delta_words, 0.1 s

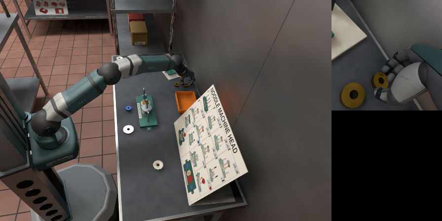R 183 867 1024, 0 100 0, 84 0 54, 28, tips 16 31 123, 23 80 126, 6 69 126. Base. Camera 883, 5 73 68, 100 -7 0

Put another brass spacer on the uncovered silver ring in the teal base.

R down 2 tipaway 0 close 20t500513496i500497499m501488497 B500500500
